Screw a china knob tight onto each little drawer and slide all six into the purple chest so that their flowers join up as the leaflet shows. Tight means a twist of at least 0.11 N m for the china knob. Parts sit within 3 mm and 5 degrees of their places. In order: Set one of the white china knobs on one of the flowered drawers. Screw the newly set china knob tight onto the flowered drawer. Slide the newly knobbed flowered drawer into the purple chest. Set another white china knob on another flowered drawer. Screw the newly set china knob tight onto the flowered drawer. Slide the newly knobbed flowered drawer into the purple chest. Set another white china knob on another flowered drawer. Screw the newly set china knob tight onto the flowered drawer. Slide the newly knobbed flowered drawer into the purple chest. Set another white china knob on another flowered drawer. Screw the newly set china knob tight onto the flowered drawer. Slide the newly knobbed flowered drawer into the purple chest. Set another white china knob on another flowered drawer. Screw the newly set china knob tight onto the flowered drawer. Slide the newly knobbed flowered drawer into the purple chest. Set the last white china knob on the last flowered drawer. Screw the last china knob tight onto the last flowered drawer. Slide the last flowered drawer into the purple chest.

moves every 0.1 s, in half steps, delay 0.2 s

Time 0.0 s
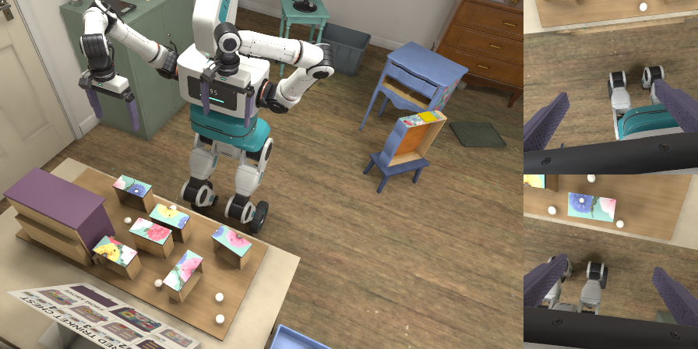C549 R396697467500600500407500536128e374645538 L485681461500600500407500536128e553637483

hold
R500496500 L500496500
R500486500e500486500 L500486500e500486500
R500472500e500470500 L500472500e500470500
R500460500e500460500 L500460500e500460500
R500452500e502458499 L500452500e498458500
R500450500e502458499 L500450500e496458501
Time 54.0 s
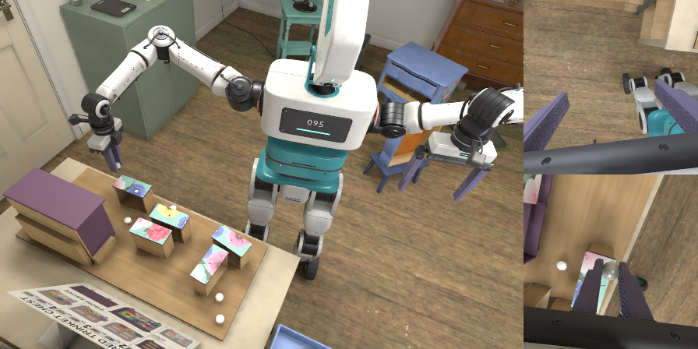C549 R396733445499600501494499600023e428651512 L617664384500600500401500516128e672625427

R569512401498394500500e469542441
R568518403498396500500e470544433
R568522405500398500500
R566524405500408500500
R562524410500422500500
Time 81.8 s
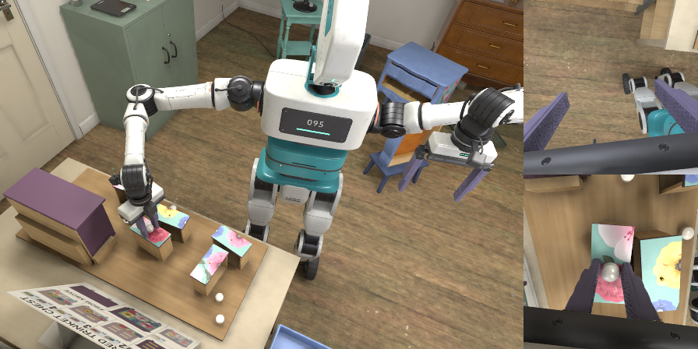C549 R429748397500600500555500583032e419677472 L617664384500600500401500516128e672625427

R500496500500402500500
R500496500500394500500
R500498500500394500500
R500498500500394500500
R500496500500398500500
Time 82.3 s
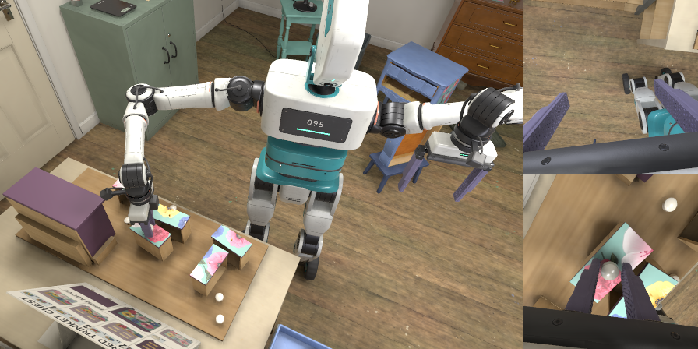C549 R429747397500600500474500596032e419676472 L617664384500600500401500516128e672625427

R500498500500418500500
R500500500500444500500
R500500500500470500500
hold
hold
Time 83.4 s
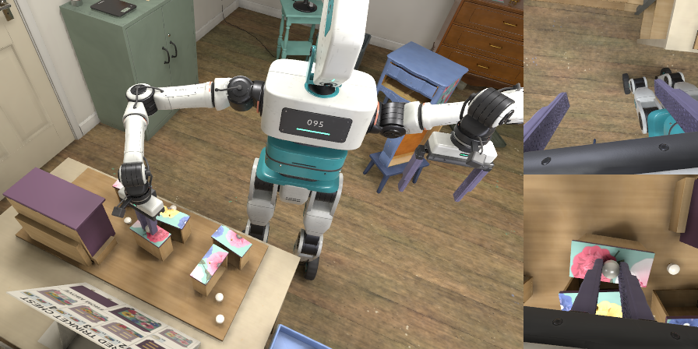C549 R429746397500600500414500552023e418676472 L617664384500600500401500516128e672625427

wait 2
R498490500
R498476500
R500458498498498501500
R500440500493496503500
R496414501483496502500
R492392506475496502500
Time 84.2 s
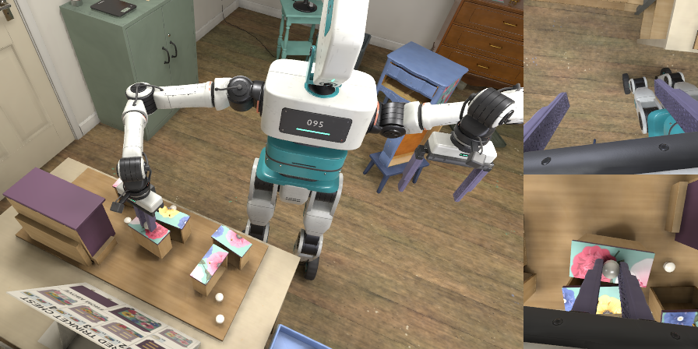C549 R429738397499600497414501550023e418674473 L617664384500600500401500516128e672625427

R484384523472502497500
R476388540472512489500
R465406562478526480500e523454610
R456428580484538472500e534468609
R451454593490550463500
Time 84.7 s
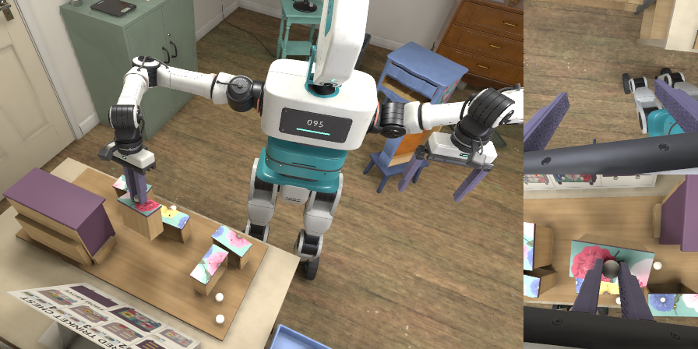C549 R422706408506596471422522559023e421661498 L617664384500600500401500516128e672625427

R447474603494558457500
R446488600491562453500
R446500596487564450500
R449506585481566450500
R452506575477564451500
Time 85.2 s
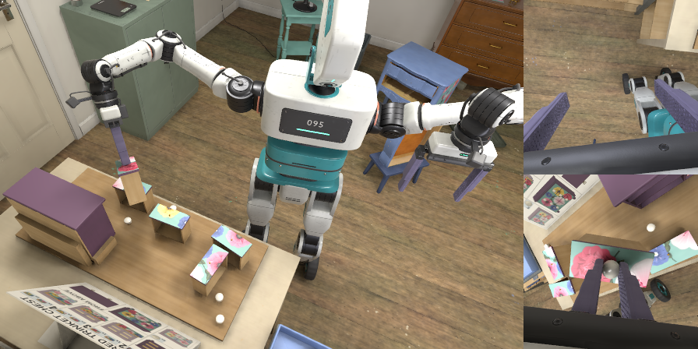C549 R409702433524586454475551582023e435656525 L617664384500600500401500516128e672625427

R452508565470560452500
R451510558464558452500e548558548
R450512554460556453500
R447516551455554455500
R443524548451550456500
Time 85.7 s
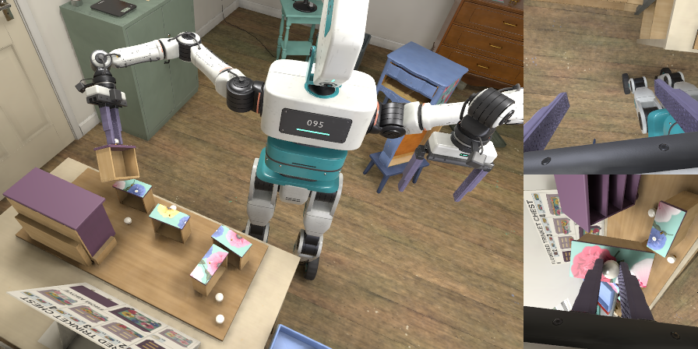C549 R393705452518548414554568549023e449669539 L617664384500600500401500516128e672625427

R438536545451548454500
R434558538455546448500
R434578528460542443500
R442598519471536442500
R452612513484528445500
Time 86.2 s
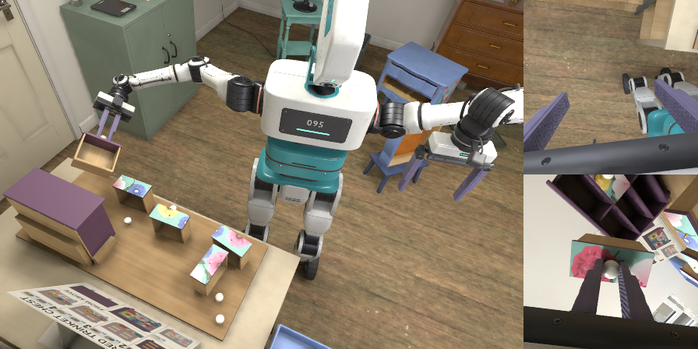C549 R377718462491507401590544495023e456694538 L617664384500600500401500516128e672625427

R464618504492524455500
R476618498498524467500
R483606494495524478500
R487586487491522488500
R486564480494516492500
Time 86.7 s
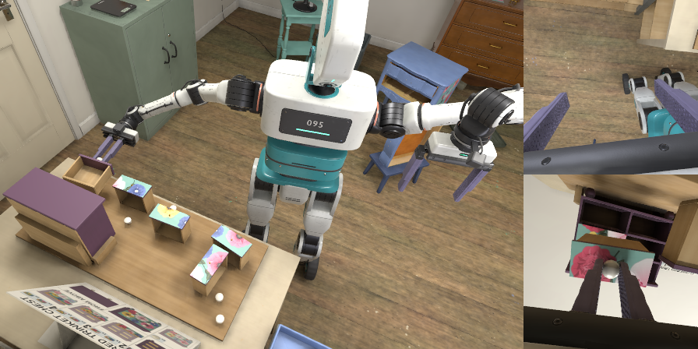C549 R368749463469503405595505469023e455711528 L617664384500600500401500516128e672625427

R487544478497510497500
R489524479498506500500
R491512479
R492506480
R494502482
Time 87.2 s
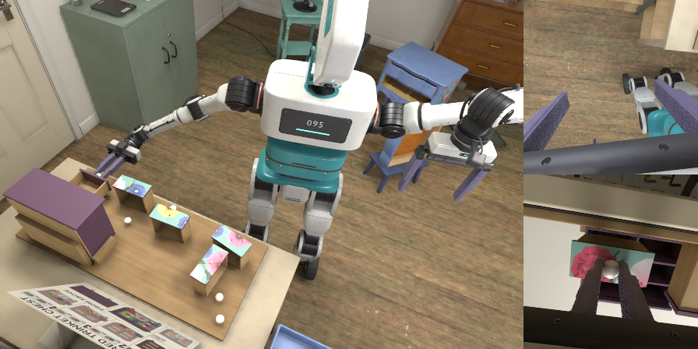C549 R365760458460501408592501460023e455719519 L617664384500600500401500516128e672625427

R496500491498500500500
hold
hold
hold
R499498496
R498496491498502501500
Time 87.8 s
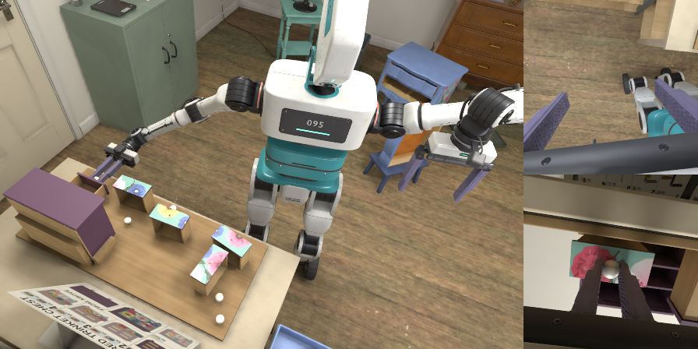C549 R364761455460500408592500460023e454720518 L617664384500600500401500516128e672625427

R496496489
R496498491
R494500490
R495500488
R495498488
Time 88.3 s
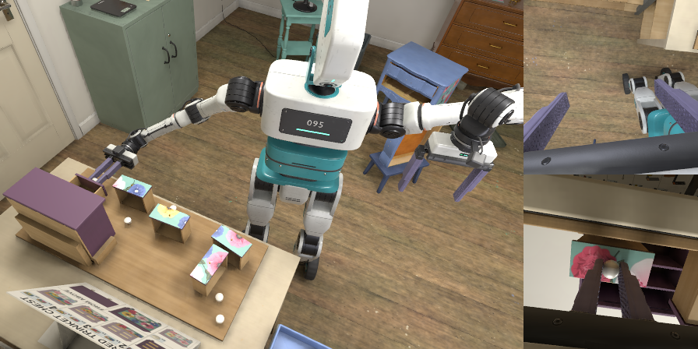C549 R363761452459499409591500459023e454720516 L617664384500600500401500516128e672625427

R495498488
R495500486
R495498485
R496498489
hold
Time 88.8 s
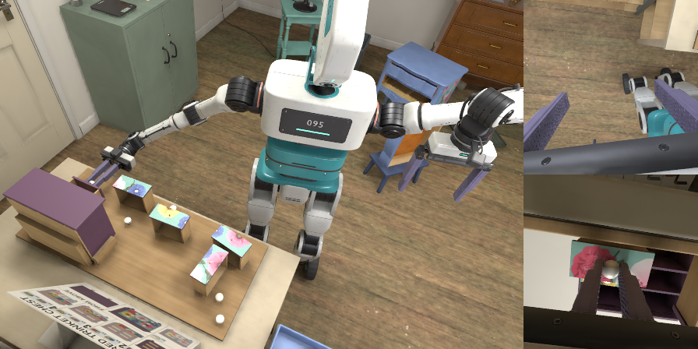C549 R361761449459499409591500459023e452721514 L617664384500600500401500516128e672625427

hold
hold
R495500488
R488500473
R481498457
R479498450
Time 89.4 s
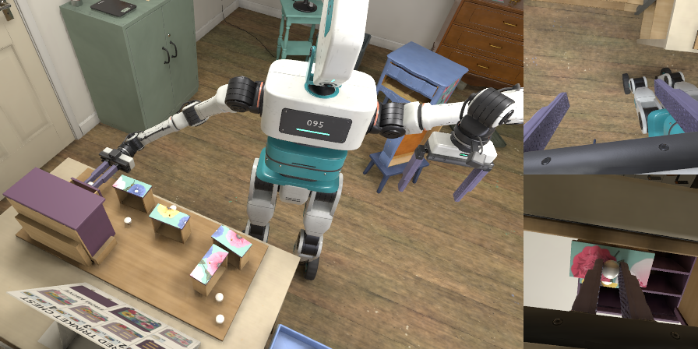C549 R360761446459499409591500459023e451721512 L617664384500600500401500516128e672625427

R477498447
R477500449
R481500457
R485500468
R489498477
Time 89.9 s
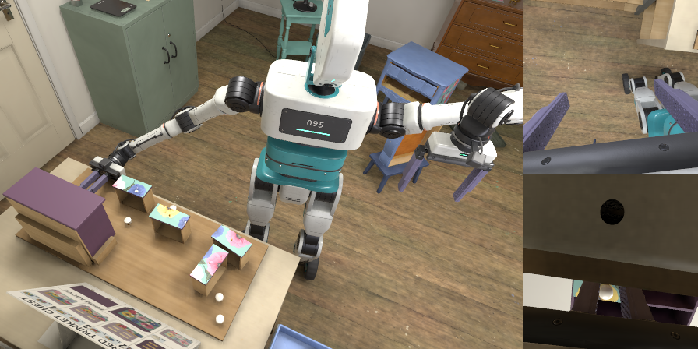C549 R354761433459499409591501459023e445722501 L617664384500600500401500516128e672625427

R494498482
R496500489
R497500495500500500519
hold
R499500498
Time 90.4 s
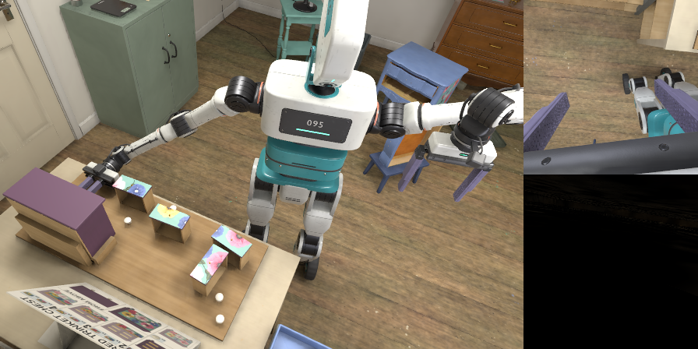C549 R352761428459499409591500459023e443721497 L617664384500600500401500516128e672625427

hold
hold
hold
hold
hold
R505498512
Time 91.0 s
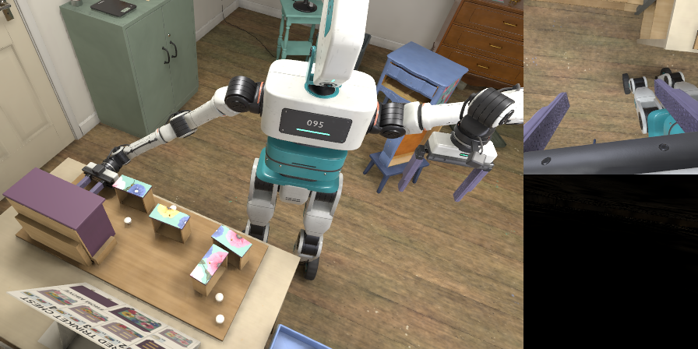C549 R352761428459499409591501459042e443722497 L617664384500600500401500516128e672625427

R514494528503496503500
R524480545515486514500
R531462552529472525500
R532452547549458534500
R530454538567450540500
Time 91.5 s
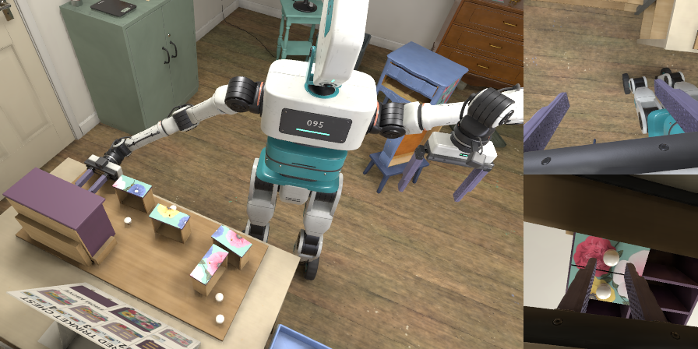C549 R357756437469507405594514470042e444716509 L617664384500600500401500516128e672625427

R530458528568448541500
R532460520567448540500
R541464510564444544500
R552466498561438547500
R561472484554432548500
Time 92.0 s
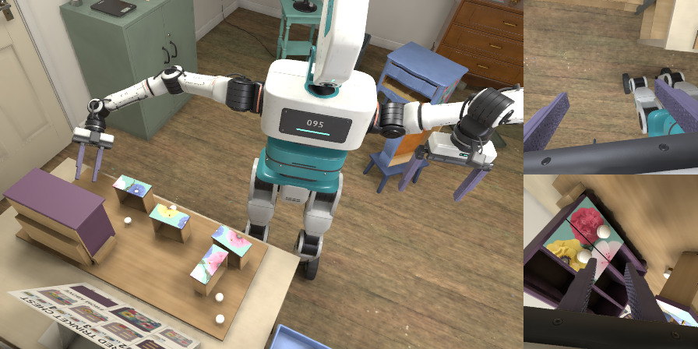C549 R366744444501560420578549538042e434683522 L617664384500600500401500516128e672625427

R567480470550428549500e486442489
R572488455543424551500
R575494442535422553500
R576510438531422552500
R575526435529420550500
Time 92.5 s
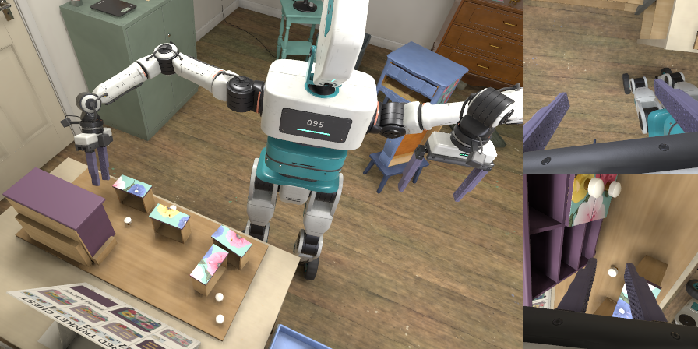C549 R385739434504591459505541591042e430666519 L617664384500600500401500516128e672625427

R562550445529424542500
R547570458529430534500
R530574476526448521500
R516568492520470509500
R506554499514486503500
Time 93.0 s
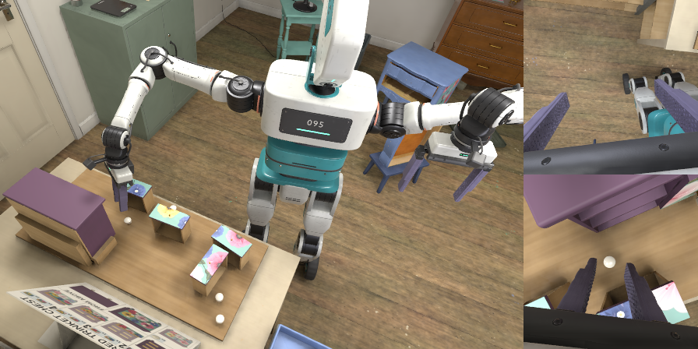C549 R400754421489598483436506576042e422664502 L617664384500600500401500516128e672625427

R502540500506496499500
R500530502502500499500
R500522500
R500514500
hold
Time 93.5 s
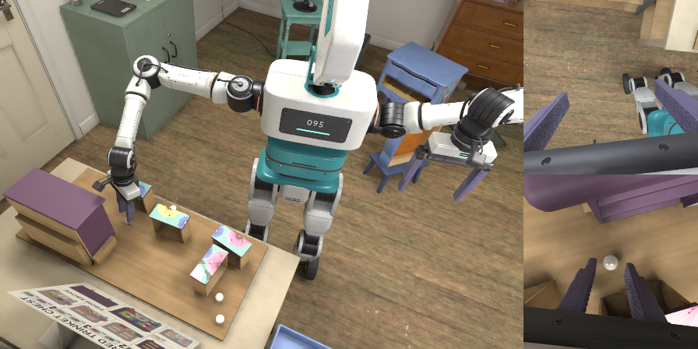C549 R401765421489599489431500572042e420666495 L617664384500600500401500516128e672625427

hold
hold
R498514500
R497530497
R497532495
R497524497
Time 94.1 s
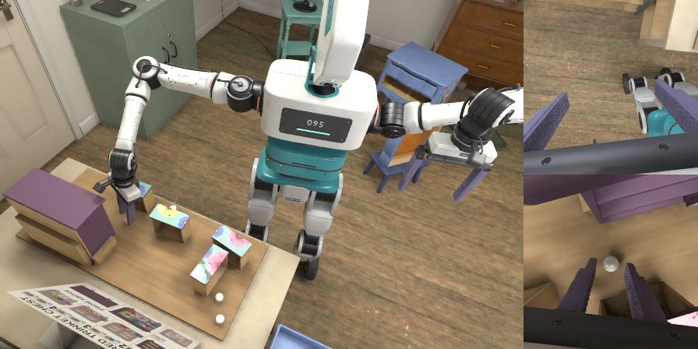C549 R401768421489599489431500572042e420667493 L617664384500600500401500516128e672625427

R498516500
R498510500
hold
hold
R500498500500500500460
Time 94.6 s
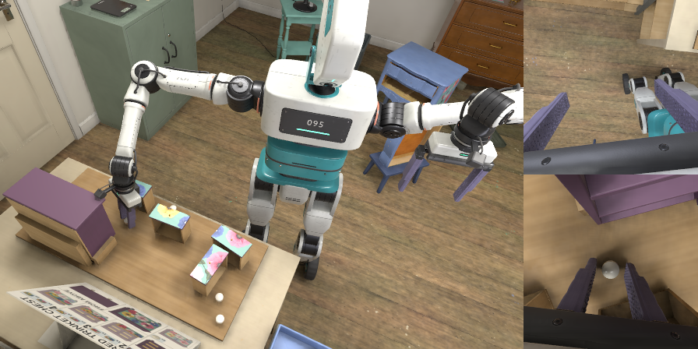C549 R400773420489599489431500572042e419668491 L617664384500600500401500516128e672625427

R500500500500500500460
R500500500500500500460
R500500500
R500500500500500500470
hold
hold
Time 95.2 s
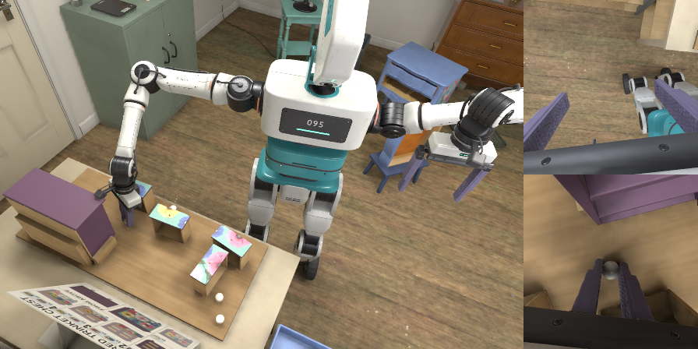C549 R400773420489599489431500572023e419668491 L617664384500600500401500516128e672625427

hold
R506498499
R513496497
R524496495
R532496493
R534500494
R530502495
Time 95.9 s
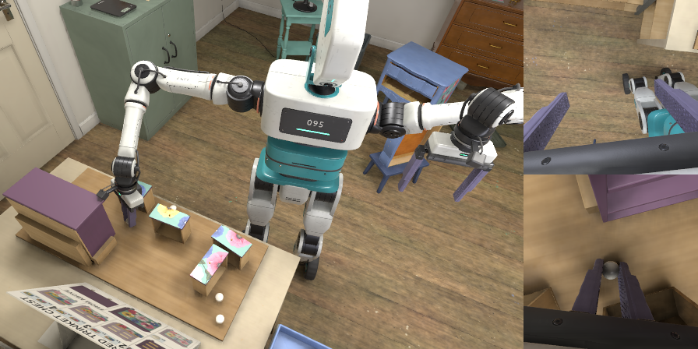C549 R404772419489599489431500572023e419668491 L617664384500600500401500516128e672625427

R517504496
R509504498500500500510
hold
hold
hold
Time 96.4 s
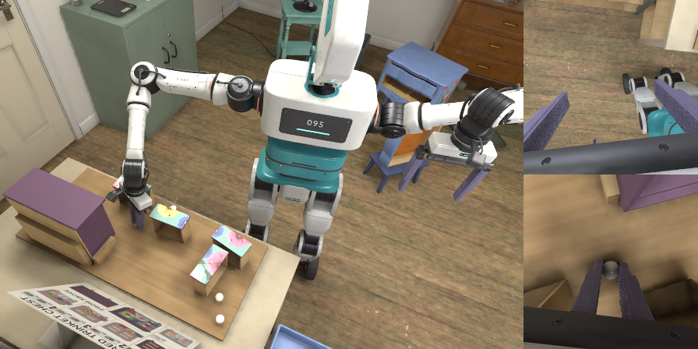C549 R410773418489599489431500573033e419668490 L617664384500600500401500516128e672625427

R500500500502500499500
R500502502508500494500
R500502500513500487500
R500500500514500485500
R502500500511500486500
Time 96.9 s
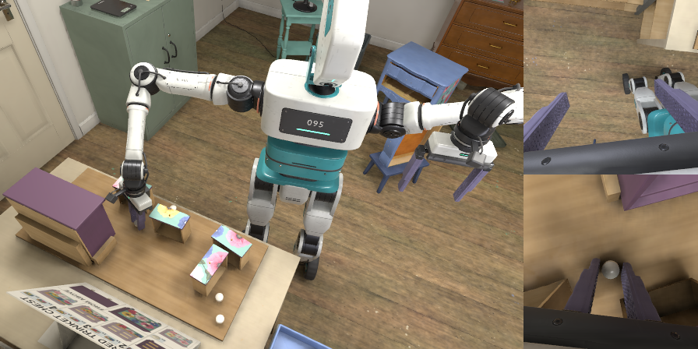C549 R410773418494600495431500572033e419669487 L617664384500600500401500516128e672625427

hold
hold
hold
R500500500500500500467
hold
hold
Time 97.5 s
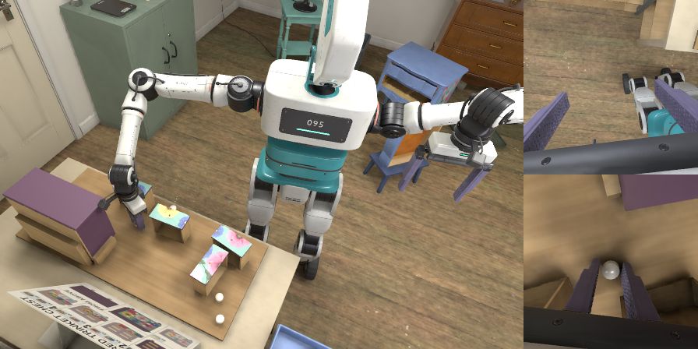C549 R410773418500600500431500572033e418670484 L617664384500600500401500516128e672625427

hold
hold
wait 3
R500482500
R500460500500496500500
R504428499500484500500
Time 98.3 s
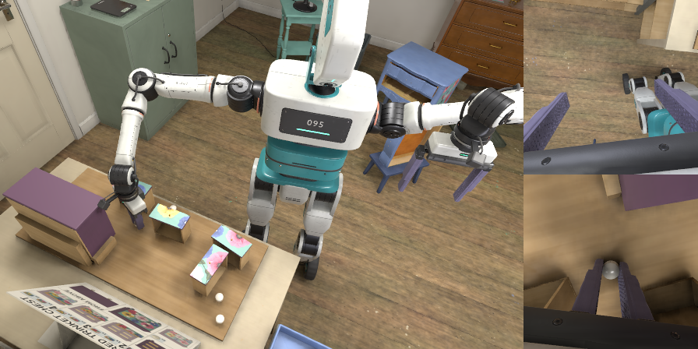C549 R410772418500600500431500572023e418670485 L617664384500600500401500516128e672625427

R511404498502470500500
R526396496502450500500
R543404492502432499500
R564426488502428499500
R579450486500432498500
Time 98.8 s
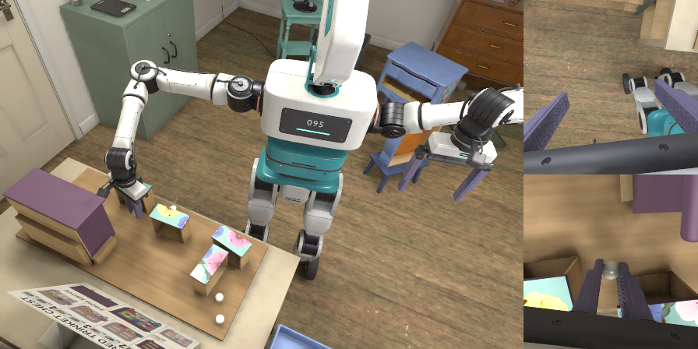C549 R414750418499600500412500548023e419667491 L617664384500600500401500516128e672625427

R582474484500448500500
R577492485500466498500
R563504486500482498500
R547508491
R534506494
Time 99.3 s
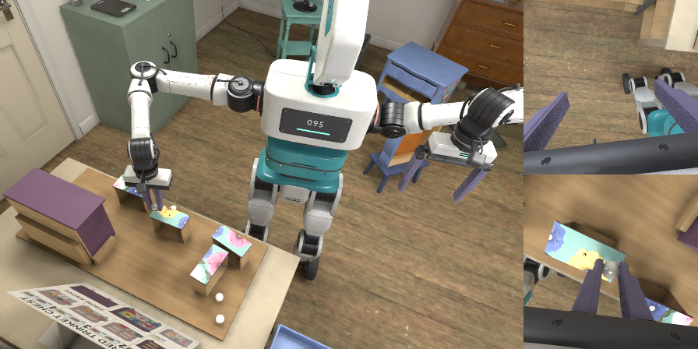C549 R436741413500600500400500500023e418668486 L617664384500600500401500516128e672625427

R524504495
R513502497
hold
hold
hold
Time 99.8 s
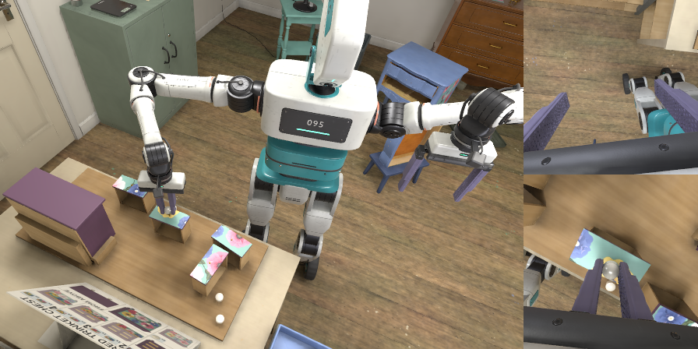C549 R441742412500600500400500500023e418668484 L617664384500600500401500516128e672625427

R500506502
R500512502
R500512502
R500510500
R500508500
R502508500
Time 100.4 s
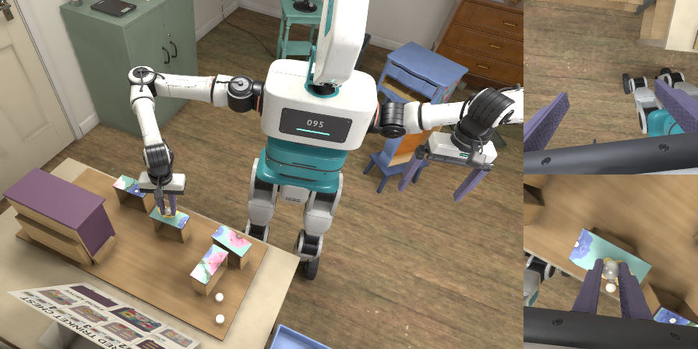C549 R441744413500600500400500501023e418669484 L617664384500600500401500516128e672625427

R500508500
R500510500
hold
hold
hold
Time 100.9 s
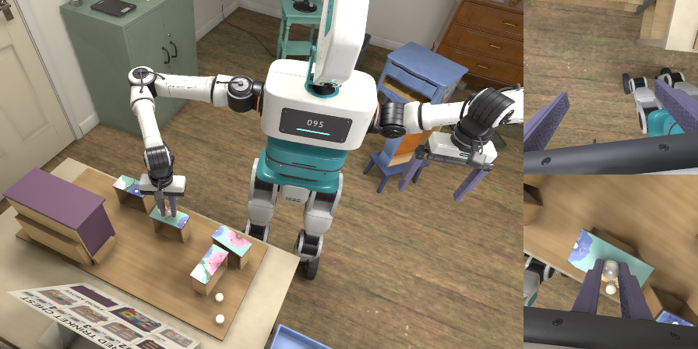C549 R441746413500600500400500501023e418669484 L617664384500600500401500516128e672625427

R500506500500516500500
R500506500500536500500
R500506500500566500500
R502508500500594500500
R502508500500606500500
R502506500500608500500
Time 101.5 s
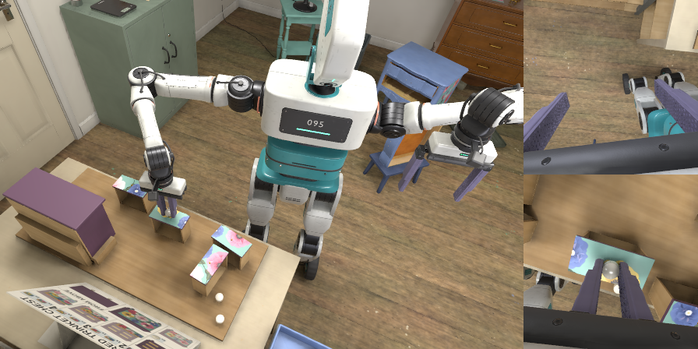C549 R441746413500600500407500538023e418669484 L617664384500600500401500516128e672625427

R502508499500608498500
R502508499500608498500
R502506499500610498500
R502506499500610498500
R500508498500608500500
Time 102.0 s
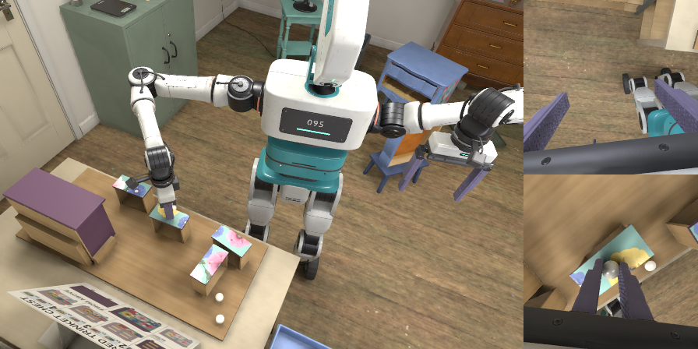C549 R442746413499600500484500599023e418669483 L617664384500600500401500516128e672625427

R500508498500608500500
R500506498498608500500
R500506498498608500500
R500508498499610498500
R500508498500610500500
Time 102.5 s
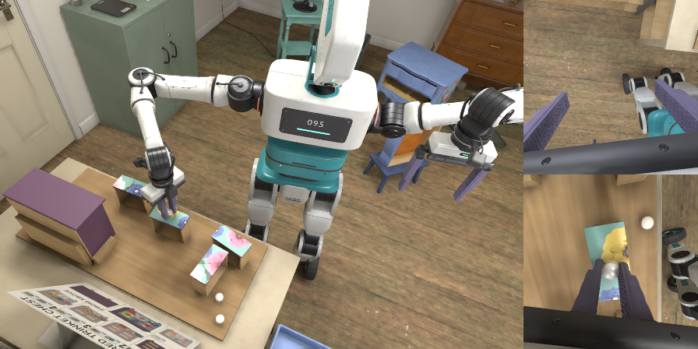C549 R441746412500600500583500556023e418669483 L617664384500600500401500516128e672625427

R500506498500608500500
R500506498500608500500
R500508500500610500500
R500508500498610500500
R500506500498608500500
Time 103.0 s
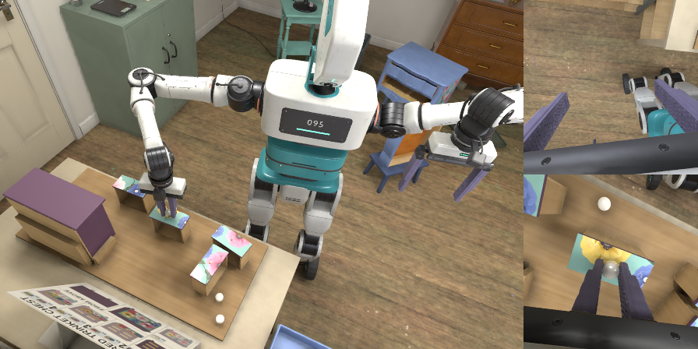C549 R441746412500600500590500457023e418669483 L617664384500600500401500516128e672625427

R500506500500608500500
R500506500500610498500
R500506500500610498500
R500508500500608500500
R500508500500604500500
